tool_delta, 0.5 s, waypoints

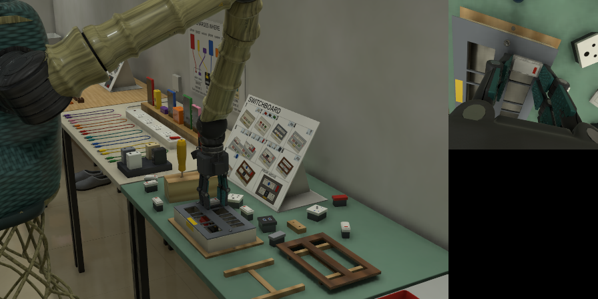R -44 722 1656, 0 100 0, 89 0 45, 44. Base. Camera 789, -1 32 95, 100 2 0

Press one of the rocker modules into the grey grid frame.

R500500500500500500515 B500500500
